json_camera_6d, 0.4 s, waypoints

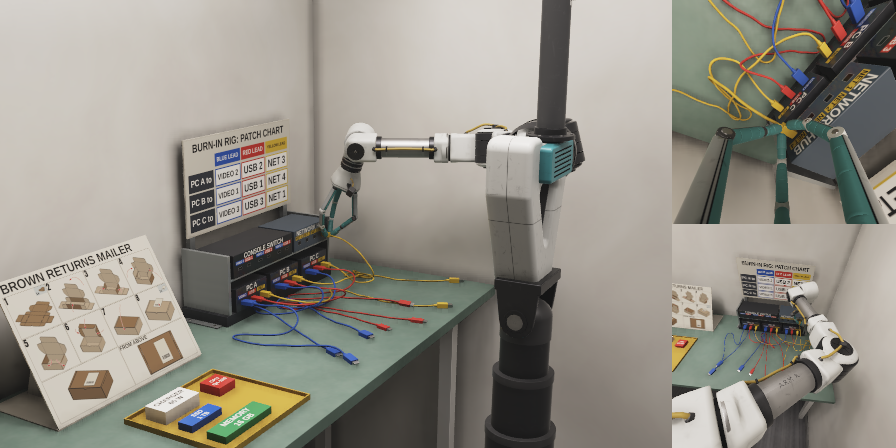R -19 21 2476, -29 86 43, -88 -41 22, 8, tips 0 -10 199, 13 3 202, -8 0 200. Base. Camera 781, 0 -97 -25
{"arm": {"position": [-0.019, 0.021, 2.476], "rotation": [-0.368, 0.314, -0.875, -0.884, -0.410, 0.225], "gripper": 0.008, "thumb": [0.000, -0.010, 0.199], "index": [0.013, 0.003, 0.202], "middle": [-0.008, 0.000, 0.200]}, "base": [0.000, 0.000, 0.000]}

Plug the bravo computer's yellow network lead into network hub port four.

{"arm": {"position": [-0.022, 0.023, 2.477], "rotation": [-0.369, 0.312, -0.875, -0.880, -0.421, 0.221], "gripper": 0.006, "thumb": [0.000, 0.012, 0.191], "index": [-0.004, 0.001, 0.195], "middle": [0.002, 0.002, 0.197]}, "base": [0.000, -0.001, 0.001]}
